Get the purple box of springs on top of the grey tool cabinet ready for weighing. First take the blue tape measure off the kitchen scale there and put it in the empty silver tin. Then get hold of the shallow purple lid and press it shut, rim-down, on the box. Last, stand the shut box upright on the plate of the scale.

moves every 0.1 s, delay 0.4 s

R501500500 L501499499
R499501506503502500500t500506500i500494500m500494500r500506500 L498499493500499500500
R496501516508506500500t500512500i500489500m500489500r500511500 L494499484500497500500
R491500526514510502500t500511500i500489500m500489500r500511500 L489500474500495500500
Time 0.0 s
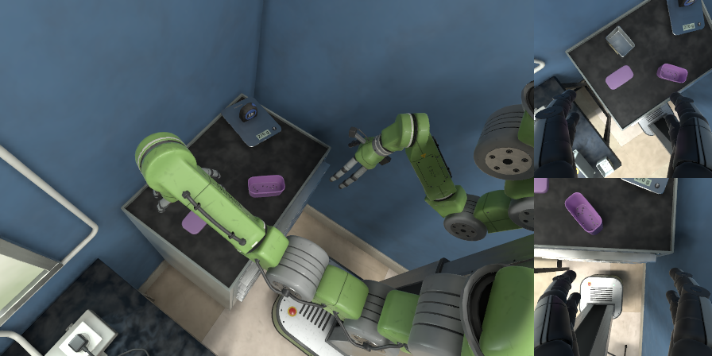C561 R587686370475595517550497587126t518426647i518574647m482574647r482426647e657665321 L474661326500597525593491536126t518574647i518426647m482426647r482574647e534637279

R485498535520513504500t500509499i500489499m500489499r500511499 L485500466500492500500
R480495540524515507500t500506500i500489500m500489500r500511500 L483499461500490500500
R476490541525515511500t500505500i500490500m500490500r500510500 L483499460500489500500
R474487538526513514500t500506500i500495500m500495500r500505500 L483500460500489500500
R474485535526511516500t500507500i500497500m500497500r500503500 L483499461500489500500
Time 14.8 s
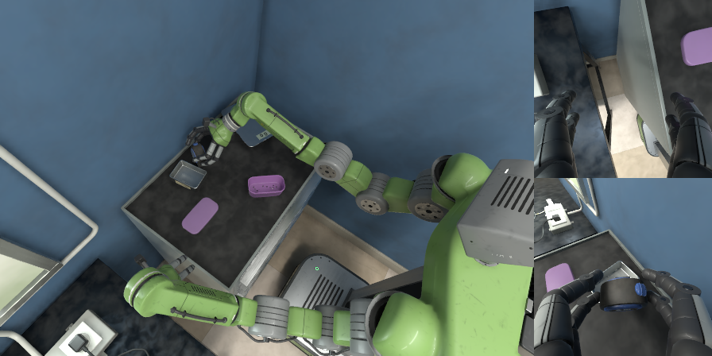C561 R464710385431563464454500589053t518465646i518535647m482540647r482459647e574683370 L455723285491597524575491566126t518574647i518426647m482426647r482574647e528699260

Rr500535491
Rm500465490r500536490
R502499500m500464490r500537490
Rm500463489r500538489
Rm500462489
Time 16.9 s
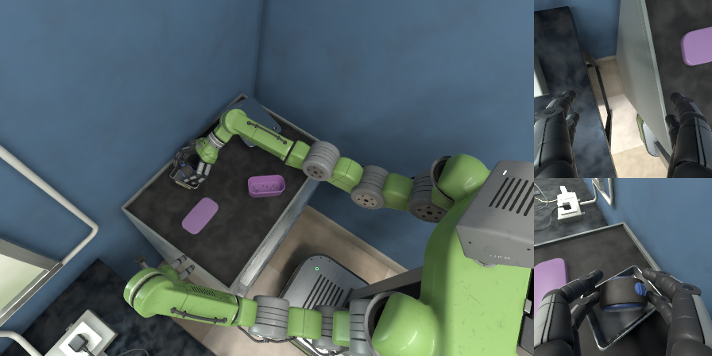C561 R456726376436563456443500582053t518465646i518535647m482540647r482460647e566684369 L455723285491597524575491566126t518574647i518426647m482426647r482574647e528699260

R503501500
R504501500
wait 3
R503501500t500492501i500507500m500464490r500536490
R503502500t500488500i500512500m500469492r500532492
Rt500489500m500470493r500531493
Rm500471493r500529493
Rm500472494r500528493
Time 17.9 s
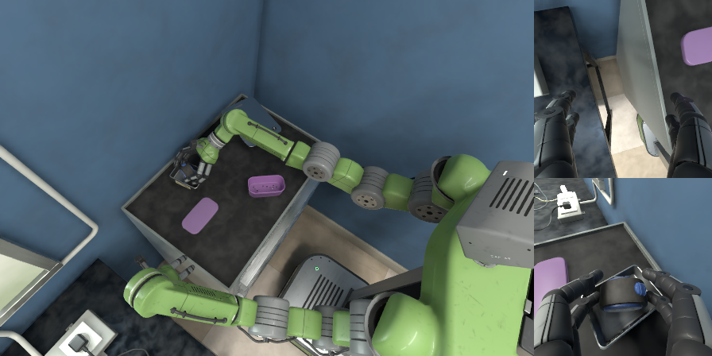C561 R456726376435563456443499582054t518465646i518535647m482540647r482460647e566685369 L455723285491597524575491566126t518574647i518426647m482426647r482574647e528699260

R503501500m500473494r500527494
R503500500m500474495r500526494
R503499500m500476495r500525495
R503498500m500477495r500524495
R502497500m500478496r500523495
R502496500m500479496r500521496
Rm500480496r500520496
Rm500482497r500519496
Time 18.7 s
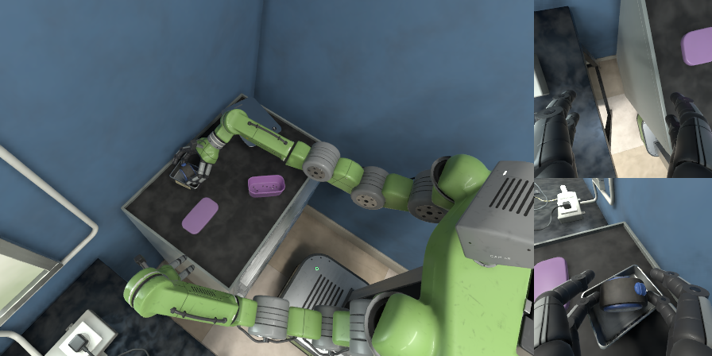C561 R456726376436563456443499582077t518453646i518546647m482540647r482459647e566685369 L455723285491597524575491566126t518574647i518426647m482426647r482574647e528699260

Rm500483497r500518497
Rm500484497r500517497
Rm500485498r500515497
Rm500486498r500514498
Rm500487498r500513498
Rm500488498r500512498
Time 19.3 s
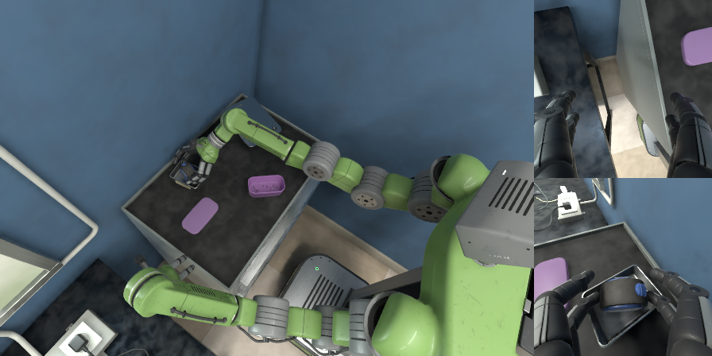C561 R456725376436563456443500582077t518453646i518547647m482541647r482459646e566684369 L455723285491597524575491566126t518574647i518426647m482426647r482574647e528699260

Rm500489499r500511499
Rm500490499r500509499
Rm500491499r500508499
Rm500492499r500507499
Rm500494500r500506500
Rm500495500r500506500
Rm500496500r500505500
Rm500497500r500503500
Rm500498500r500502500
Rm500499500r500501500
Rm500501500r500500501
Rr500499500
Rm500502500r500499500
Rm500503500r500497500
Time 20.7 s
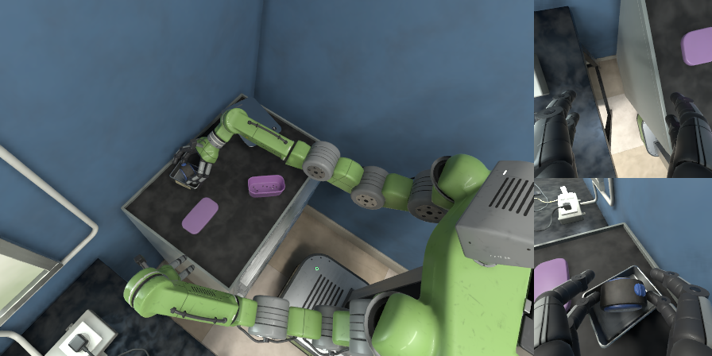C561 R456725376436563456443500582077t518453646i518547647m482542647r482458647e566684369 L455723285491597524575491566126t518574647i518426647m482426647r482574647e528699260

Rm500504500r500496500
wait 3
Rm500501500
hold
R502498500
R502489500
R502478499
R499470496500501504500
R495466493500502509500
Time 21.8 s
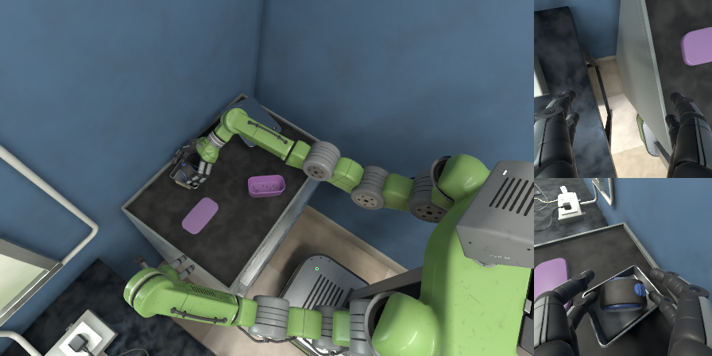C561 R456725376436563456443500582077t518453646i518547647m482547647r482454647e566684369 L455723285491597524575491566126t518574647i518426647m482426647r482574647e528699260

R491468488500505516500
R489470482500507522500
R489472477500508525500
R490471475499509526500
R492475475499510525500
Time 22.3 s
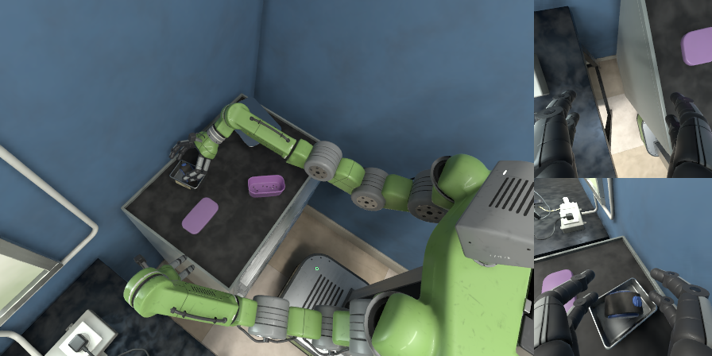C561 R455714374431558457445496583077t518453646i518547647m482547647r482454647e568683368 L455723285491597524575491566126t518574647i518426647m482426647r482574647e528699260

R494480477499511523500
R495486480499513520500
R496490482499514517500
R497495483500515515500
R499498485500516513500
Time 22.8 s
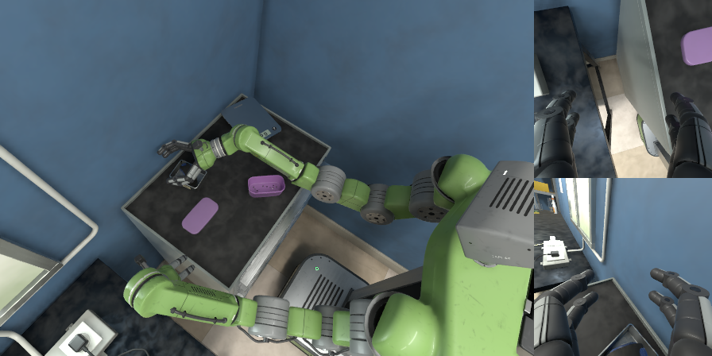C561 R448698363408523469464477591077t518453646i518547647m482547647r482454647e576702357 L455723285491597524575490566126t518574647i518426647m482426647r482574647e528699260

R502500488499515510500
R504501490498513507500
R505502491498512505500
R506503491499512503500e499522487
R509505490498513502500
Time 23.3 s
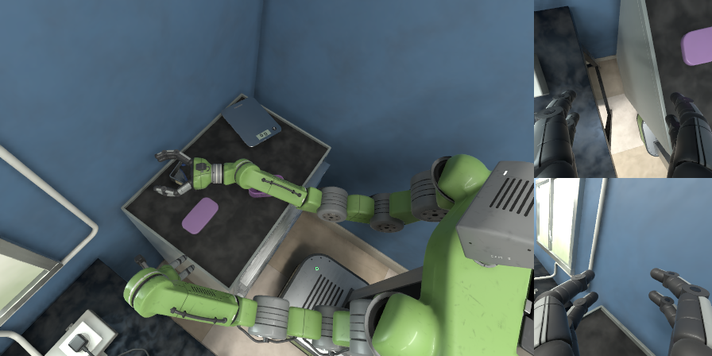C561 R445692354400495495496472596078t518453646i518547647m482547647r482454647e582712345 L455723285491597524575491566126t518574647i518426647m482426647r482574647e528699261

R514508497496520501500
R520495498493524502500
R522502494492521499500
R521505491490517495500
R520508490488514492500
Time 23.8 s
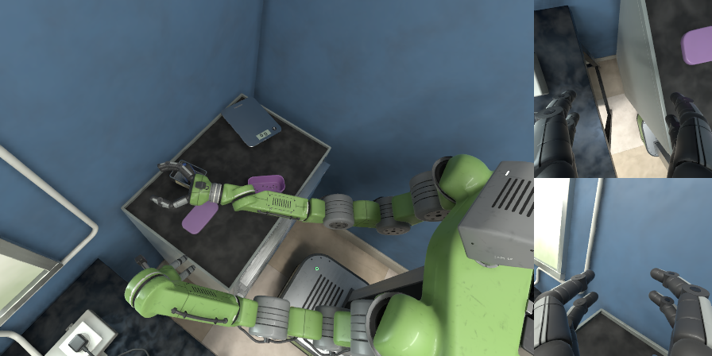C561 R445697348401490510513474596078t518453646i518547647m482547647r482454647e584713338 L456723285491597524575491566126t518574647i518426647m482426647r482574647e528700261

R519509489487512489500
R519511489486510486500
R520513490485507484500
R520515492484506483500
R520517495484505482500
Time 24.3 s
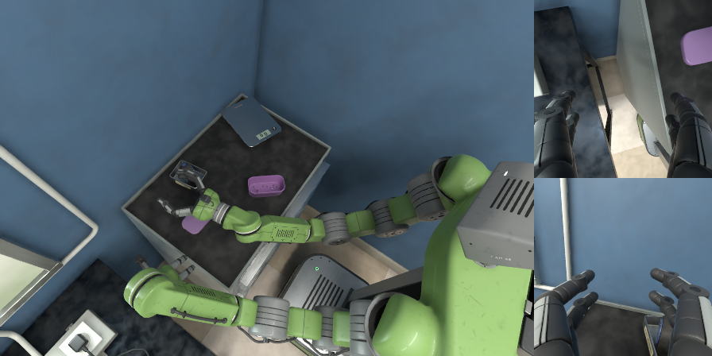C561 R455698345410499544544487589078t518453646i518547647m482547647r482454647e585722328 L456723285491597524575491566126t518574647i518426647m482426647r482574647e528699261

R520518497485504481500
R520520498485503481500
R519519498485502482500
R517515498488502485500
R513510497491501489500
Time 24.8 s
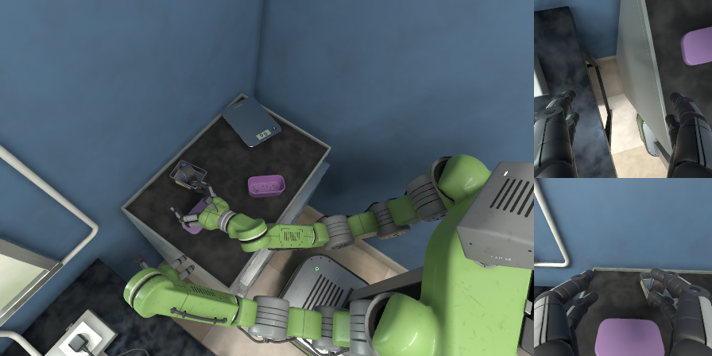C561 R466707341422537550553496585078t518453646i518547647m482547647r482454647e583716324 L455723285491597524575491566126t518574647i518426647m482426647r482574647e528699261

R507505499494500493500
R503502500
hold
R502500500
hold
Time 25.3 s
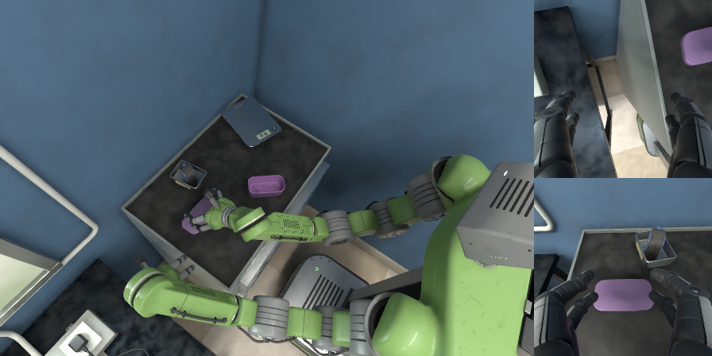C561 R475717339439568541555500583078t518453646i518547647m482547647r482454647e581710325 L455723285491597524575491566126t518574647i518426647m482426647r482574647e528699261

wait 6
R500499500
R500498500
hold
hold
R500489499502497504500t500499500i500501500m500501500r500498500
R498479498505494509500t500493500i500507500m500507500r500493500
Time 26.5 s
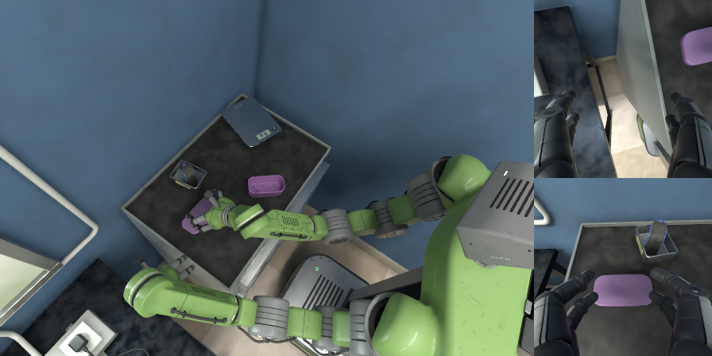C561 R475718339441570539555500583078t518453646i518547647m482547647r482454647e580709326 L455723285491597524575491566126t518574647i518426647m482426647r482574647e528699261

R495470497508489515500t500488500i500512500m500512500r500488500
R492465496510484519500t500484500i500517500m500516500r500484500
R492464496510482523500t500482500i500518500m500518500r500482500
R492466497509482525500t500485500i500516499m500516499r500483499
R493468497507481526500
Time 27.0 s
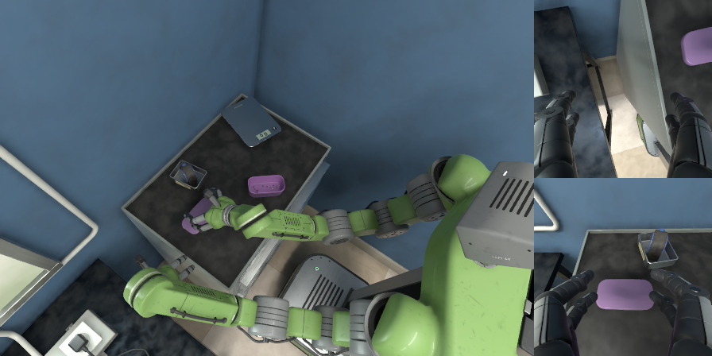C561 R474713338435565539552501586081t518451646i518548647m482548647r482452647e581710325 L455723285491597524575491566126t518574647i518426647m482426647r482574647e528699261

R492469498505481527500t500496500i500505500m500505500
R492469498503481528500r500499500
R491469499502481527500
R490468500500482525500
R490470501498485523500
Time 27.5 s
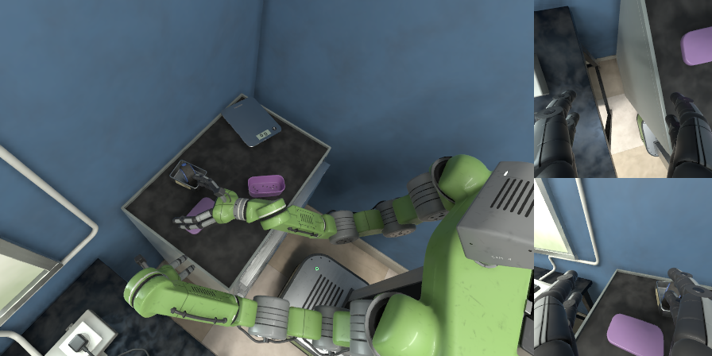C561 R468694336406527520521501598126t518427647i518572646m482572646r482427646e591721330 L455723285491597524575490566126t518574647i518426647m482426647r482574647e528699261

R492475502498489517500
R494481502498492512500
R497488500
hold
R502498500
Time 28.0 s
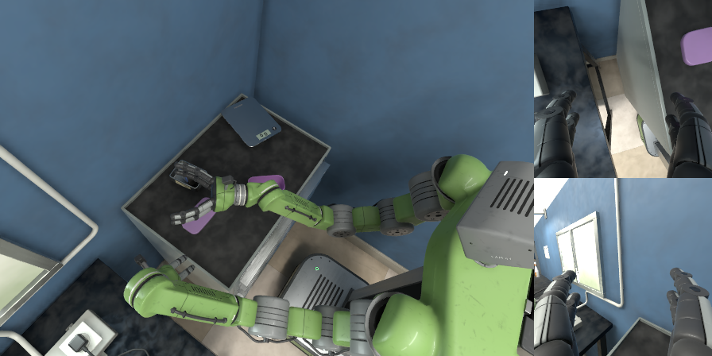C561 R463676333402482489488502599126t518426647i518574647m482574647r482426646e591726337 L455723285491597524575491566126t518574647i518426647m482426647r482574647e528700261

hold
hold
R502497500500500501500
R503492500500501504500
R504485500500502507500
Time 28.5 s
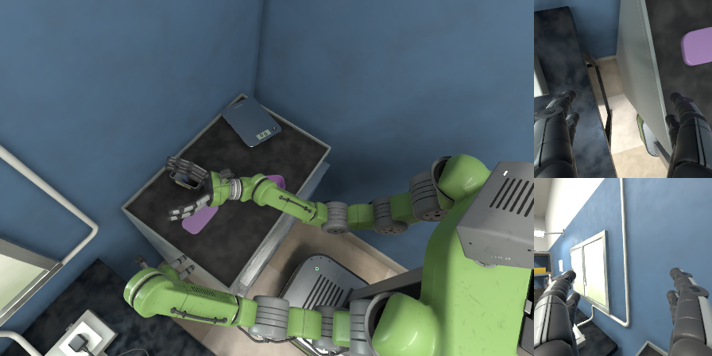C561 R460671334406471482481502598126t518426647i518574647m482574647r482426646e587725339 L455723285491597524575491566126t518574647i518426647m482426647r482574647e528700261

R505479502499503509500
R507472504498504512500
R509468508497507514500
R511467513496510515500
R513467518495513516500
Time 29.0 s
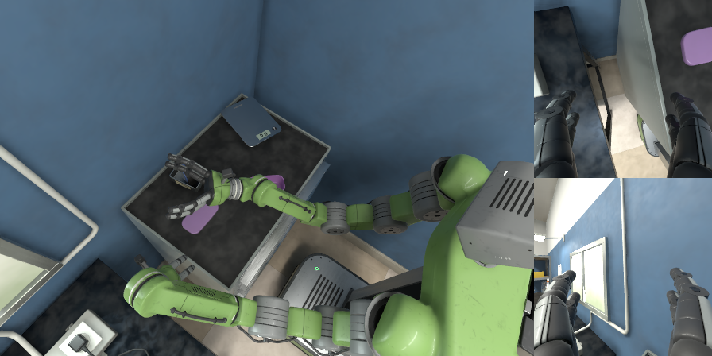C561 R461667334408465484483501598126t518426647i518574647m482574647r482426646e587726339 L455723285491597524575491566126t518574647i518426647m482426647r482574647e528700261

R515470524493516514500e497491495 Le499501500
R515477531490519511500e496491494 Le499502500
R513488538486523506500e493494494
R511499540485525501500
R508513539484525494500e492493493
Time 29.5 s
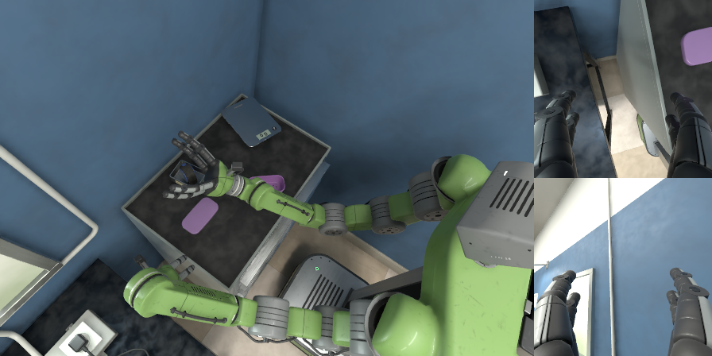C561 R466649341419441502499506600126t518426647i518574647m482574647r482426646e585724337 L455723285491597524575491566126t518574647i518426647m482426647r482574647e528700261

R505526536482523488500e492494492
R502539530481520481500e492493492
R500549520481516476500e493491492
R499558508481511471500e494491492
R498562496481506468500
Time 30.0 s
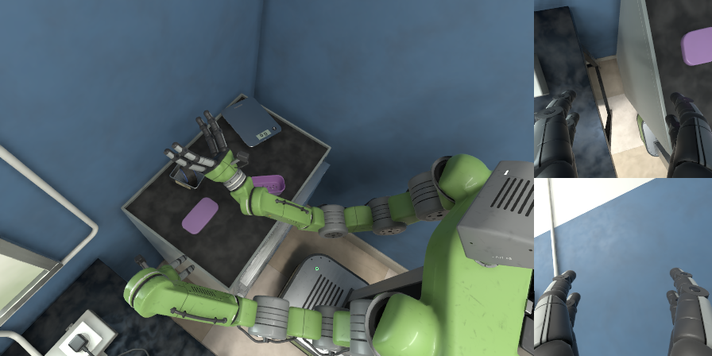C561 R471649363431447549539530587126t518426647i518574647m482574647r482426646e582720334 L455723285491597524575491566126t518574647i518426647m482426647r482574647e528700261

R499563485482501466500
R501561475484496466500e494492493
R503555468485491469500e494496494
R505548464486489472500e494495495
R507541462488488474500
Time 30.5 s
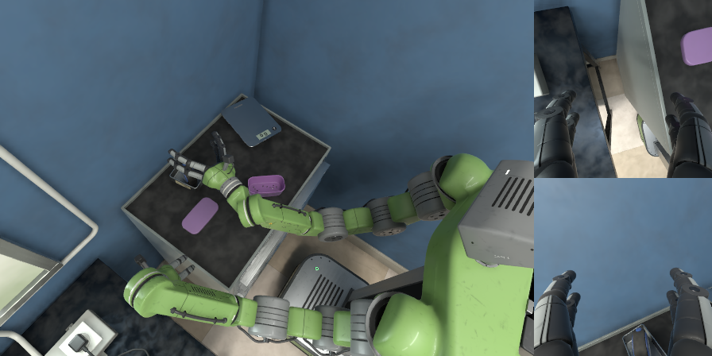C561 R470681369431504573571526566126t518426647i518574647m482574647r482426646e580717330 L455723285491597524575491566126t518574647i518426647m482426647r482574647e528699261

R509533464490487478500
R509525469491488483500
R508518475492490487500
R506511483495493491500
R504505491
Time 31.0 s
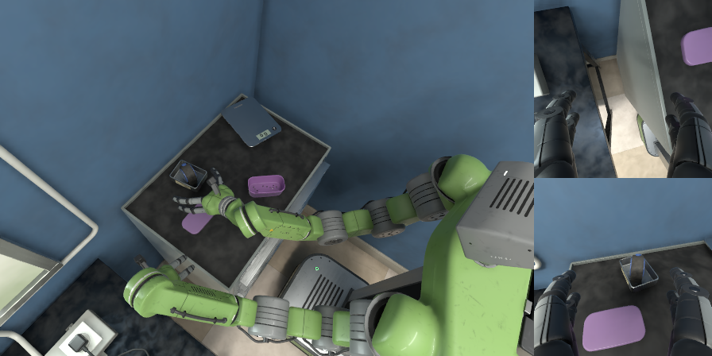C561 R472710349436556554566503575126t518426647i518574647m482574647r482426646e578714326 L455723285491597524575491566126t518574647i518426647m482426647r482574647e528699261

R503501497499499499500
hold
hold
hold
hold
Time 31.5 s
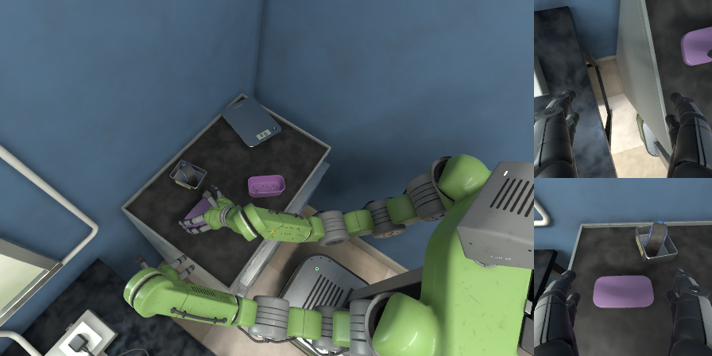C561 R475718339441570540556500583126t518426647i518574647m482574647r482426646e578712325 L455723285491597524575491566126t518574647i518426647m482426647r482574647e528700261

Rt500494497i500506497m500506497r500494497
Rt500484490i500516491m500516491r500484491
Rt500477484i500524485m500524485r500476485
Rt500479484i500523485m500523485r500477485
Ri500515489m500515489r500485489
Rt500495495
hold
